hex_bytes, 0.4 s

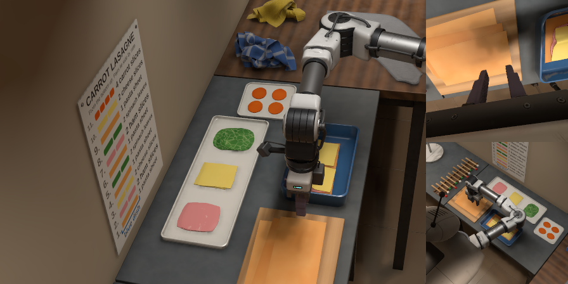R 102 1076 1048, 1 100 1, 25 -2 97, 32. Base. Camera 1980, -6 64 76, 100 9 0

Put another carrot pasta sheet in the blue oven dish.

81481FAE2800800800B66800800800
